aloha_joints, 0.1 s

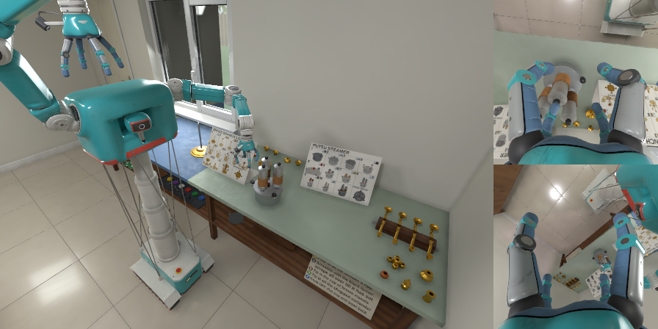R joints 151 55 -109 67 144 -115 -48, 365 -209 847, 0 0 -100, 0 100 0, 126, tips 0 -73 123, 72 0 123, 0 72 123, -72 0 123. L joints 65 58 -69 89 -97 81 -86, 504 308 331, 1 0 -100, -64 -76 -1, 84, tips 0 49 123, 48 0 123, 0 -49 123, -49 0 123. Torso joints 658. Base. Camera 1111 -496 970, -50 67 -55, 80 60 0
[1.143, 1.010, -1.206, 1.549, -1.690, 1.420, -1.508, 0.66, 0.000, 0.049, 0.123, 0.048, 0.000, 0.123, 0.000, -0.049, 0.123, -0.049, 0.000, 0.123, 2.632, 0.956, -1.901, 1.175, 2.519, -2.009, -0.831, 1.00, 0.000, -0.073, 0.123, 0.072, 0.000, 0.123, 0.000, 0.072, 0.123, -0.072, 0.000, 0.123, 0.658, 0.000, 0.000, 0.000]

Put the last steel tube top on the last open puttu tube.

[1.141, 0.989, -1.214, 1.595, -1.699, 1.416, -1.539, 0.67, 0.000, 0.048, 0.124, 0.049, 0.000, 0.123, 0.000, -0.049, 0.123, -0.049, 0.000, 0.123, 2.632, 0.955, -1.901, 1.174, 2.519, -2.009, -0.831, 1.00, 0.000, -0.073, 0.123, 0.072, 0.000, 0.123, 0.000, 0.072, 0.123, -0.072, 0.000, 0.123, 0.658, 0.000, 0.000, 0.000]
